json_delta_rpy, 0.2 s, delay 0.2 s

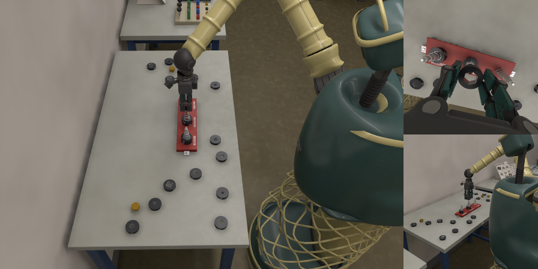R 653 -235 142, 0 1 -100, 9 -100 0, 48. Base. Camera 509 769 1153, 5 -64 -77, -100 -8 1

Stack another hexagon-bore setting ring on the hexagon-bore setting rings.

{"arm": {"position": {"x": -0.1, "y": 0.1, "z": -6.0}, "grip": 0.34}}
